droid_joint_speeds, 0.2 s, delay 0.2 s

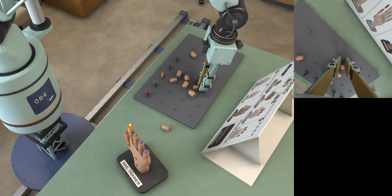R joints -30 49 100 -1 42 -4, 677 372 36, -14 -10 -99, 57 -82 0, 20. Torso joints 121. Base. Camera 972 -414 968, -37 51 -78, 84 55 -5

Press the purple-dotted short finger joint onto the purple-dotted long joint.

[0.00, 0.00, 0.00, 0.00, 0.00, 0.00, 1.00, 0.000, 0.000, 0.000, 0.00]
